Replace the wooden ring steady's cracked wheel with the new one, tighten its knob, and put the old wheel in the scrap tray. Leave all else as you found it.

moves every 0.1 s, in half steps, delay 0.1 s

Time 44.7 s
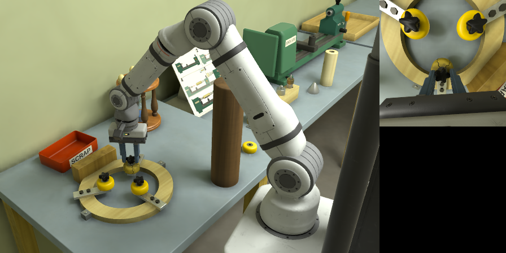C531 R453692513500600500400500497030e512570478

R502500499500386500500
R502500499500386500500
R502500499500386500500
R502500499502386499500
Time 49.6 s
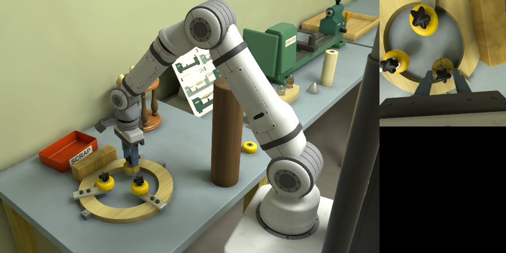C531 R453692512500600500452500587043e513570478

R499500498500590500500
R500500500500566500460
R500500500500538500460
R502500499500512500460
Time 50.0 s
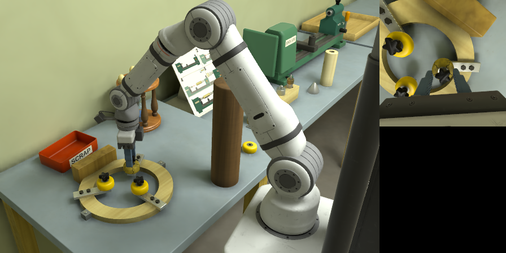C531 R453692512500600500509500600042e513570478

R502500499500476500463
R502500499500444500500
R502500499500416500500
R502500499500398500500
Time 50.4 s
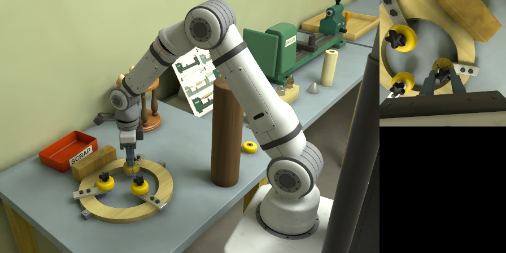C531 R453692512500600500485500599030e513570478

R502500499500388500500
R500500500500386500500
R500500500500386500500
R500500500500388500500
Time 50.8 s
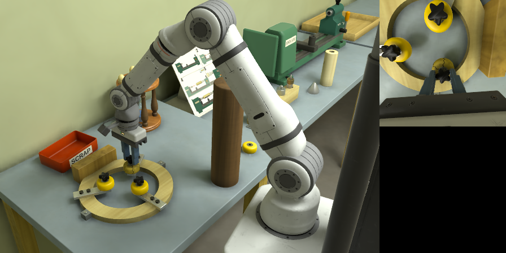C531 R453692512500600500417500556030e513570478

R500500500500388500500
R500500500500386500500
R500500500500386500500
R500500500500386500500
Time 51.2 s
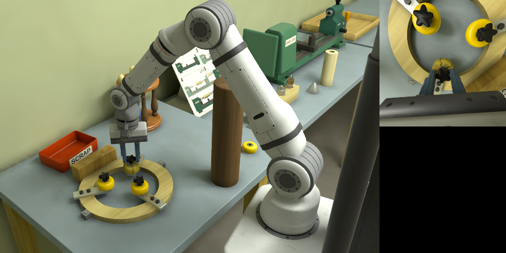C531 R453692513500600500403500476030e513570478

R500500500500388500500
R500500500500388500500
R500500500500386500500
R500498500500386500500
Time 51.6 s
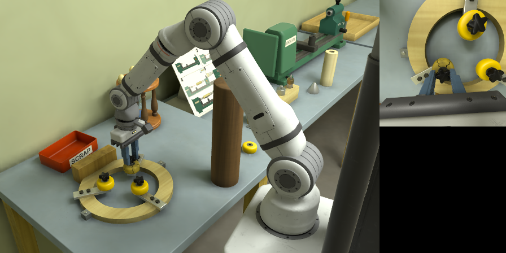C531 R453692513500600500452500412030e513570479

R500498500500386500500
R500498500500386500500
R500498500500388500500
R500498500500388500500
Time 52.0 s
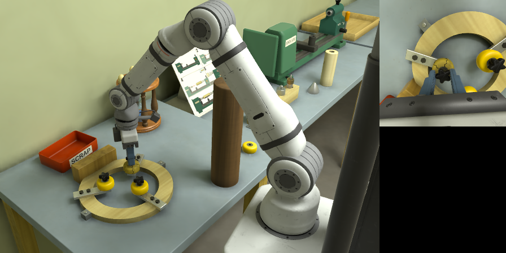C531 R453692513500600500534500406030e512570478

R502498499500386500500
R502496499500386500500
R502496499500386500500
R502494499500386500500
